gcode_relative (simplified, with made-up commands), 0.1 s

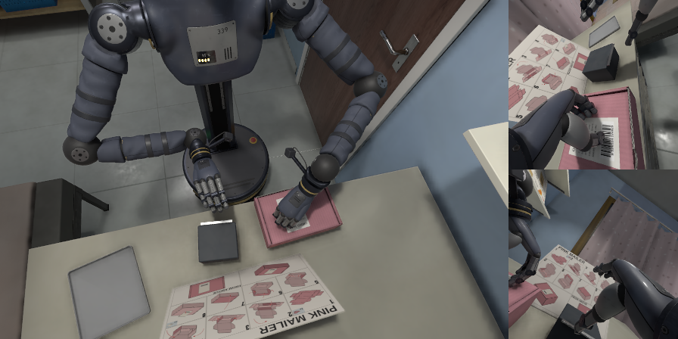R 472 -76 982, 86 11 -50, 51 1 86, 96, tips 15 -12 123, 21 104 125, 4 106 126, -13 107 121, -28 103 103. L 530 108 909, 0 0 -100, -51 86 0, 37, tips 15 -21 124, 21 -73 126, 4 -73 125, -13 -74 121, -27 -75 109. Base. Camera 699 -70 1739, -37 14 -92, 27 96 4

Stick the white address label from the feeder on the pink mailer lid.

T2 G91 G1 X-0.2 Y0.6 Z5.2 A0.0 B0.0 C0.0 S41.8
T2 M100 (middle) 0.6 -1.1 -0.6
